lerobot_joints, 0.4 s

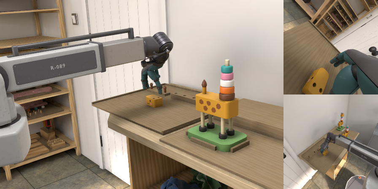R joints -9 92 145 37 -83 -94, 669 216 82, 17 2 -98, -15 99 0, 91, tips 15 -6 122, 24 100 120, 6 101 123, -9 31 78, -18 33 70. Torso joints 623. Base. Camera 102 -1016 447, 37 89 -27, 91 -40 -6
{"j1.pos": -9.4, "j2.pos": 91.8, "j3.pos": 145.0, "j4.pos": 37.1, "j5.pos": -82.8, "j6.pos": -94.2, "grip.pos": 98, "thumb_x.pos": 15.0, "thumb_y.pos": -5.6, "thumb_z.pos": 122.0, "index_x.pos": 23.7, "index_y.pos": 99.6, "index_z.pos": 120.1, "middle_x.pos": 5.9, "middle_y.pos": 100.9, "middle_z.pos": 122.9, "ring_x.pos": -9.1, "ring_y.pos": 31.1, "ring_z.pos": 78.4, "little_x.pos": -18.5, "little_y.pos": 32.6, "little_z.pos": 70.3, "t1.pos": 622.6, "forward.pos": 0.0, "left.pos": 0.0, "turn_left.pos": 0.0}

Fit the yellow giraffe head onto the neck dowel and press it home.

{"j1.pos": -9.2, "j2.pos": 89.8, "j3.pos": 144.2, "j4.pos": 37.3, "j5.pos": -81.5, "j6.pos": -95.6, "grip.pos": 98, "thumb_x.pos": 14.9, "thumb_y.pos": -5.2, "thumb_z.pos": 121.7, "index_x.pos": 23.8, "index_y.pos": 100.1, "index_z.pos": 120.3, "middle_x.pos": 6.0, "middle_y.pos": 101.1, "middle_z.pos": 122.5, "ring_x.pos": -8.6, "ring_y.pos": 30.8, "ring_z.pos": 77.3, "little_x.pos": -18.0, "little_y.pos": 32.8, "little_z.pos": 70.6, "t1.pos": 622.6, "forward.pos": -0.1, "left.pos": -0.1, "turn_left.pos": 0.0}
